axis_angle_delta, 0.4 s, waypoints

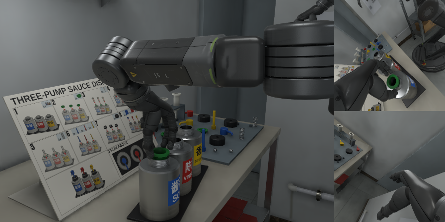R 628 -315 370, 0 0 -100, 83 56 0, 96, tips 15 -12 123, 21 106 124, 4 106 125, -13 107 122, -28 104 102. L 109 579 160, -1 0 -100, -58 82 0, 48, tips 15 -15 125, 24 -78 126, 6 -78 125, -10 -39 65, -21 -39 60. Base. Camera -482 796 421, 89 -36 -27, -37 -93 0

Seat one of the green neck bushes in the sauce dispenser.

right position: 0.0 0.0 0.0; thumb: 0.0 0.0 0.0
left position: -0.1 0.0 0.6; gripper: 4.5; thumb: 0.0 -0.3 0.0; index: 0.0 0.3 0.0; middle: 0.0 0.3 0.0; ring: 0.0 0.0 0.1; little: 0.0 0.0 0.0
base: 0.0 0.0 0.0
